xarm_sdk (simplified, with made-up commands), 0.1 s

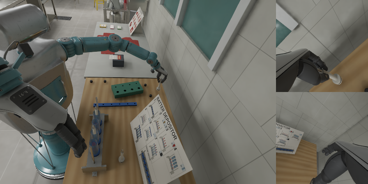R 553 -250 542, 0 0 -100, 100 0 0, 96, tips 15 -12 123, 21 106 124, 4 106 125. L 614 604 119, 0 0 -100, -86 -51 0, 6, tips 16 -35 125, 24 -57 125, 6 -56 126. Base. Camera 750 -346 856, -23 69 -69, 91 41 11
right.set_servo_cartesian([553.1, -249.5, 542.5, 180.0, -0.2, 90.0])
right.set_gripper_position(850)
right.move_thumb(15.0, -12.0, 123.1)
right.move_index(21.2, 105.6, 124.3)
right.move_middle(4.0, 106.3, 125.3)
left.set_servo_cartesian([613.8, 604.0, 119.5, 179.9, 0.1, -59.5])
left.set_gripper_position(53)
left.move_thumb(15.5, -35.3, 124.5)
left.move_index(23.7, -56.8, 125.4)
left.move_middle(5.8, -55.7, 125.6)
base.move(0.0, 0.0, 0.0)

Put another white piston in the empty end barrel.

right.set_servo_cartesian([553.0, -249.6, 542.5, 180.0, -0.2, 90.0])
left.set_servo_cartesian([612.4, 589.1, 128.5, 179.9, 0.1, -59.8])
left.set_gripper_position(0)
left.move_thumb(15.9, -42.4, 122.6)
left.move_index(23.0, -53.6, 124.3)
left.move_middle(6.1, -51.8, 123.7)
